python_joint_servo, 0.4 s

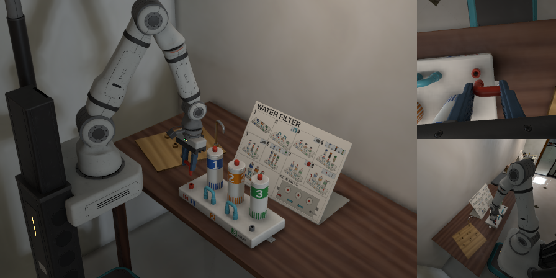R joints 23 25 140 -7 22 -16, 340 -131 128, -13 1 -99, 1 100 1, 34. Torso joints 538. Base. Camera -796 -1515 1375, 56 63 -54, 75 -67 0
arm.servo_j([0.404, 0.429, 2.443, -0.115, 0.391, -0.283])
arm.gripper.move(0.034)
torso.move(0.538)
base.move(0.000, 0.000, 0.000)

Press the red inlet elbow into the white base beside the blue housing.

arm.servo_j([0.442, 0.467, 2.455, -0.151, 0.340, -0.294])
arm.gripper.move(0.000)
